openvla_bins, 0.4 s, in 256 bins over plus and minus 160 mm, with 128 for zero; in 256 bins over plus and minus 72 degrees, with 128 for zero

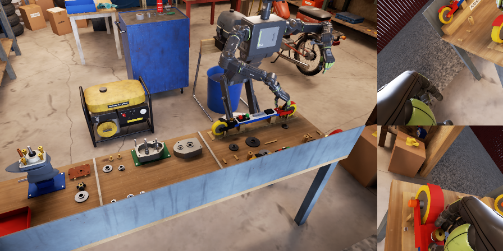R 600 -126 1716, -1 77 64, 98 14 -15, 28, tips 15 25 125, 21 68 125, 4 69 125, -13 69 122, -27 71 109. L 942 -391 1855, -2 77 63, -11 -63 77, 23, tips 15 -21 125, 15 -73 126, 6 -43 74, -10 -40 66, -21 -39 59. Base. Camera 1089, 1 -77 -64

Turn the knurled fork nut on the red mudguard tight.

128 128 128 128 128 128 39 128 133 128 128 124 128 128 122 128 128 123 128 128 123 128 128 128 128 128 128 128 60 128 128 128 128 128 128 128 128 128 128 128 128 128 128 128 128 128 128
